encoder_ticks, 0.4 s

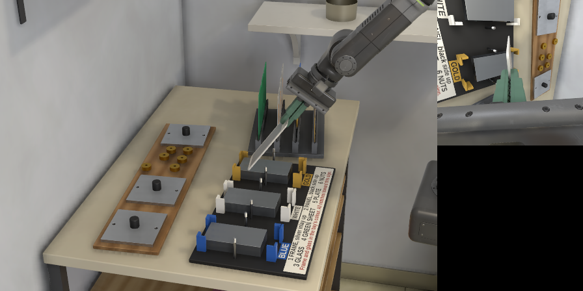R joints -13 18 119 0 7 90, 487 34 191, 56 13 -82, 79 19 58, 2. Torso joints 469. Base. Camera 17 1526 948, 35 -81 -47, -92 -39 -2
1896,2258,3404,2049,2129,3073,2,469,0,0,2048

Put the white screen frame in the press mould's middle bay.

1742,2329,3455,2344,1842,2889,0,469,0,0,2048
